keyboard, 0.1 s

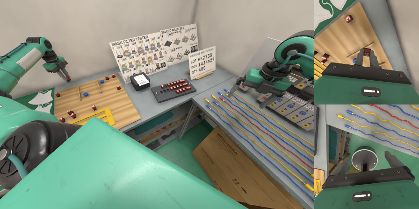R 375 331 293, 0 100 0, 87 0 -49, 110. L -619 440 593, 0 100 0, 18 0 98, 19. Base. Head 29 51. Camera 563, 0 78 63, 100 0 0

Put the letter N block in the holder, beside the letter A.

L> d27 r1 s1 e5 x19
